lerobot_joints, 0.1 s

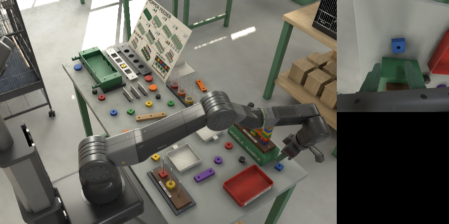R joints 19 76 19 16 96 55, 737 -233 61, -10 33 -94, -96 -27 0, 43. Torso joints 464. Base. Camera -89 -707 1143, 37 60 -71, 86 -51 1
{"j1.pos": 19.0, "j2.pos": 76.2, "j3.pos": 19.2, "j4.pos": 16.4, "j5.pos": 96.3, "j6.pos": 55.2, "grip.pos": 39, "t1.pos": 463.8, "forward.pos": 0.0, "left.pos": 0.0, "turn_left.pos": 0.0}

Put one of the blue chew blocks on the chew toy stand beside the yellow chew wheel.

{"j1.pos": 19.1, "j2.pos": 76.7, "j3.pos": 19.0, "j4.pos": 16.5, "j5.pos": 95.9, "j6.pos": 55.6, "grip.pos": 39, "t1.pos": 463.9, "forward.pos": 0.0, "left.pos": 0.0, "turn_left.pos": 0.0}
